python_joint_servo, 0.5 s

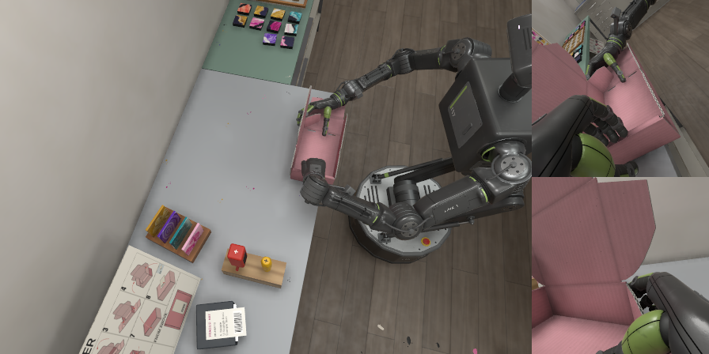R joints 21 39 -36 104 29 -14 66, 548 -99 878, 37 81 -46, 89 -16 43, 86, tips 27 -3 125, 20 97 125, 4 98 125, -12 92 122, -28 93 107. L joints 67 21 -34 58 87 -102 -70, 558 143 937, -1 -10 -100, 15 98 -10, 32, tips 15 -23 125, 21 -69 124, 4 -70 124, -13 -71 122, -28 -73 109. Torso joints 362. Base. Camera 717 649 2025, 1 -43 -90, -100 1 -1
right.servo_j([0.365, 0.685, -0.625, 1.818, 0.513, -0.236, 1.152])
right.gripper.move(0.086)
right.move_thumb(0.027, -0.003, 0.125)
right.move_index(0.020, 0.097, 0.125)
right.move_middle(0.004, 0.098, 0.125)
right.move_ring(-0.012, 0.092, 0.122)
right.move_little(-0.028, 0.093, 0.107)
left.servo_j([1.177, 0.375, -0.601, 1.013, 1.520, -1.778, -1.214])
left.gripper.move(0.032)
left.move_thumb(0.015, -0.023, 0.125)
left.move_index(0.021, -0.069, 0.124)
left.move_middle(0.004, -0.070, 0.124)
left.move_ring(-0.013, -0.071, 0.122)
left.move_little(-0.028, -0.073, 0.109)
torso.move(0.362)
base.move(0.000, 0.000, 0.000)

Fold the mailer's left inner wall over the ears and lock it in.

right.servo_j([0.359, 0.682, -0.627, 1.811, 0.503, -0.230, 1.142])
right.gripper.move(0.090)
right.move_thumb(0.015, -0.009, 0.124)
right.move_index(0.021, 0.095, 0.125)
right.move_middle(0.004, 0.097, 0.125)
right.move_ring(-0.013, 0.092, 0.122)
left.servo_j([1.191, 0.373, -0.609, 1.023, 1.504, -1.794, -1.183])
left.gripper.move(0.036)
left.move_index(0.021, -0.075, 0.127)
left.move_middle(0.004, -0.073, 0.127)
left.move_ring(-0.013, -0.072, 0.122)
